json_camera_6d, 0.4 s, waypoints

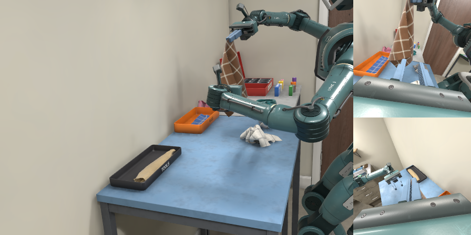R 218 -320 1381, -67 57 -49, -67 -16 73, 2. L 204 -108 1258, 37 -21 91, 93 6 -37, 32. Base. Camera 499, -7 -96 -28
{"right": {"position": [0.218, -0.320, 1.381], "rotation": [-0.335, -0.809, -0.482, -0.666, -0.158, 0.729], "gripper": 0.002}, "left": {"position": [0.204, -0.108, 1.258], "rotation": [-0.026, -0.976, -0.218, 0.929, 0.057, -0.366], "gripper": 0.032}, "base": [0.000, 0.000, 0.000]}

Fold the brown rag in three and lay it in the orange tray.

{"right": {"position": [0.216, -0.320, 1.381], "rotation": [-0.361, -0.817, -0.450, -0.569, -0.189, 0.800], "gripper": 0.000}, "left": {"position": [0.203, -0.106, 1.261], "rotation": [-0.026, -0.981, -0.192, 0.950, 0.035, -0.309], "gripper": 0.032}, "base": [0.000, 0.000, 0.000]}
